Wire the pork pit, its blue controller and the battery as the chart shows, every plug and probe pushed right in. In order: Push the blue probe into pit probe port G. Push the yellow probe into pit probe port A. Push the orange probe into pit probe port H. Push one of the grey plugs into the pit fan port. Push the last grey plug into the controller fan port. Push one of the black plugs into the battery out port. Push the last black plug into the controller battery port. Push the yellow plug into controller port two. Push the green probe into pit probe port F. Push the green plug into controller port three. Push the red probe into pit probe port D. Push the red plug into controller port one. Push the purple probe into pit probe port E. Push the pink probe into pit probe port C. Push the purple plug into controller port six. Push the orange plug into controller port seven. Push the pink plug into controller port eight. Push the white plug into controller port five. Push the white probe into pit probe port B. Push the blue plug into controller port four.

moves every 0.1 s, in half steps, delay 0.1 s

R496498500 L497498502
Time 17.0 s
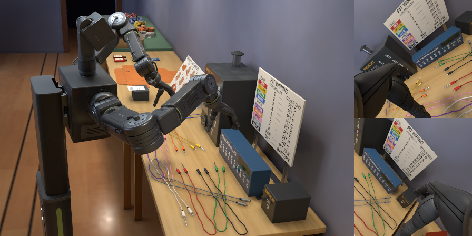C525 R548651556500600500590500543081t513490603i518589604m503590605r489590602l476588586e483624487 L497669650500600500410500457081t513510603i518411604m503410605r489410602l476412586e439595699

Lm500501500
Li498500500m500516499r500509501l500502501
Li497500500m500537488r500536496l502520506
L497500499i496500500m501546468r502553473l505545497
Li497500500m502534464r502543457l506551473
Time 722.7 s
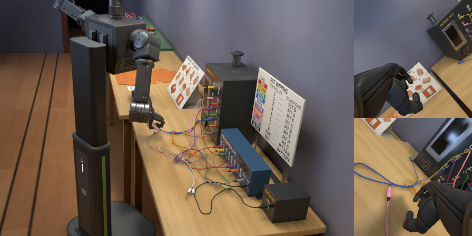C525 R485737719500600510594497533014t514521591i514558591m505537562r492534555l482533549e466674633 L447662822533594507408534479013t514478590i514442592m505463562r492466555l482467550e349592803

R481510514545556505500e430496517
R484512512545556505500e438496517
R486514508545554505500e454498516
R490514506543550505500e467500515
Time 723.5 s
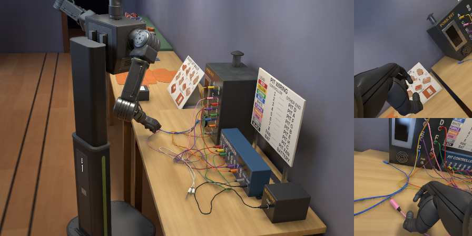C525 R481740724510587548598499481014t514521591i514558591m505537562r492534555l482533549e454674637 L447662822533594508408534479013t514478590i514442592m505463562r492466555l482467550e349592803

hold
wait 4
R503500498
hold
hold
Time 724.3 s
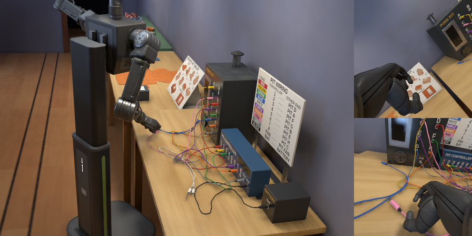C525 R481740724510587549598500480014t514521591i514558591m505537562r492534555l482533549e454674638 L447662822533594508408534479013t514478590i514442592m505463562r492466555l482467550e349592803

hold
R506508510
R511516526500504500500
R518526545500506500500
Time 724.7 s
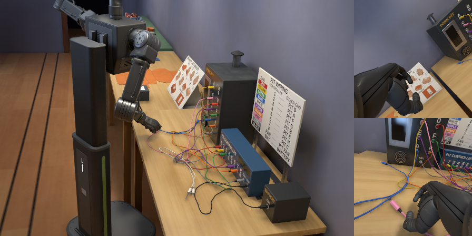C525 R482742725511587549598500479014t514521591i514558591m505537562r492534555l482533549e454675639 L447662822533594508408534479013t514478590i514442592m505463562r492466555l482467550e349592803

R522534555500508500500
R518534545
R512532528
R506528510
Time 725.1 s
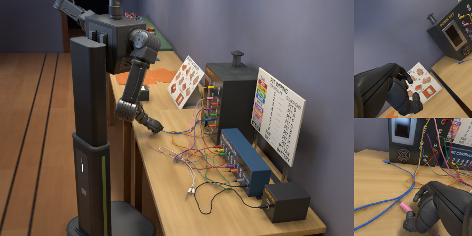C525 R485747733512587548597499476014t514521591i514558591m505537562r492534555l482533549e454679649 L448663822533594507408534479013t514478590i514442592m505463562r492466555l482467550e349592803

R504524502
R501520497
R499516498
hold
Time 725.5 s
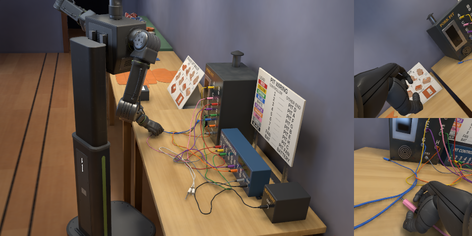C525 R485751734512587548597499476014t514521591i514558591m505537562r492534555l482533549e455680651 L448662822533594508408534479013t514478590i514442592m505463562r492466555l482467550e349592803

hold
R502502499
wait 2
Rt500503500i500497500l500499501
Rt500505500i500495500
R502500499
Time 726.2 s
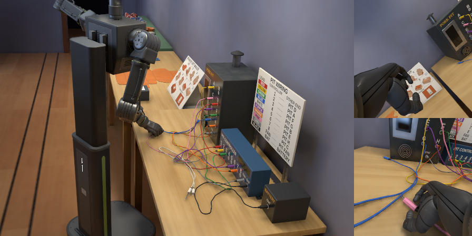C525 R485751734512587548597500476012t515522590i514556591m505537562r492534555l482533550e455680651 L447662822533594508408534479013t514478590i514442592m505463562r492466555l482467550e349592803

Ri501495500
Ri501495500
Rt500502500i501495500
Rt500498500i499500500
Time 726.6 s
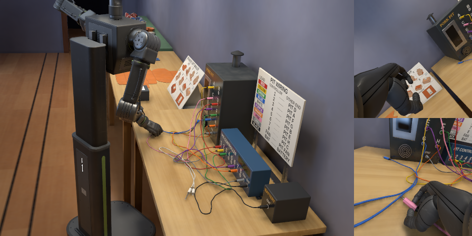C525 R485751734512587548597500476005t515526590i515550592m505537562r492534555l482532550e455680651 L448662822533594507408534479013t514478590i514442592m505463562r492466555l482467550e349592803

Rt500501499i500498499m500500499r500500499l501500499
Rt500504498i501496497m500500497r500500497l501500498
Rt500504499
Ri500497499m500500497l501500498
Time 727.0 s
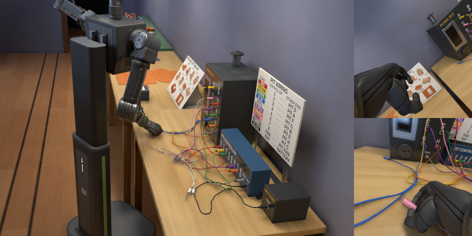C525 R485751734512587548597499476004t515526590i516549591m505537560r492534554l482532549e455680651 L448662822533594507408534479013t514478590i514442592m505463562r492466555l482467550e349592803

Rt500501500i500498500m500500497r500500498l500500498
Rr500500498
Rl500501499
Rt500503499i500497499r500501499
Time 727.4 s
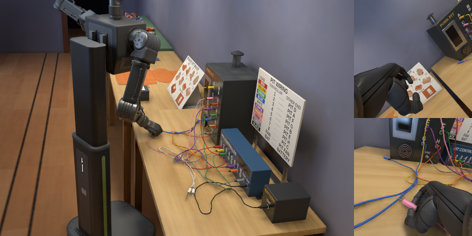C525 R485751734512587548597499476004t514526590i515549591m505537557r492534551l482533547e455680651 L448662822533594508408534479013t514478590i514442592m505463562r492466555l482467550e349592803

hold
hold
hold
hold
hold
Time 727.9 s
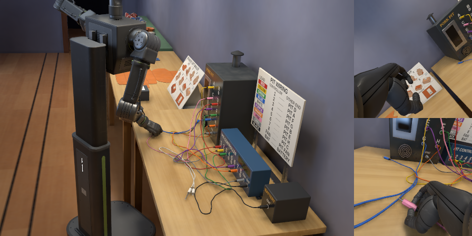C525 R485751734512587548597499476004t514526590i515549592m505537557r492535551l482533546e455680651 L448662822533594507408534479013t514478590i514442592m505463562r492466555l482467550e349592803

R500492496503502501500t501505499i501495498
R500484493503504501500t501508497i501493496m500500499r499500499l500501499
R501468486504508502500m500500498r499500498l500500498
R502456480503510505500t501508497i501492496m500500498l500500498
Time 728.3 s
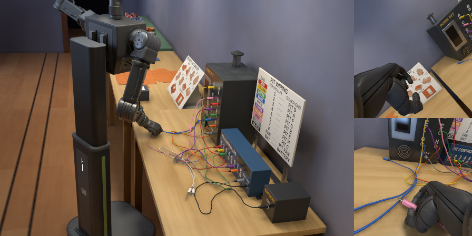C525 R485749733513586549597500474003t515527590i515548591m505537556r491535550l482534545e454679650 L448662822533594507408534479013t514478590i514442592m505463562r492466555l482467550e349592803

R507446473504512507500m500500498r500501498l500500498
R513442467505514509500t502509496i502491496m500501498e492482460
R524438455508518509500t502511495i502490494l500501499e497478453
R535436441508520509500t502513494i503488493r500501499e499474444
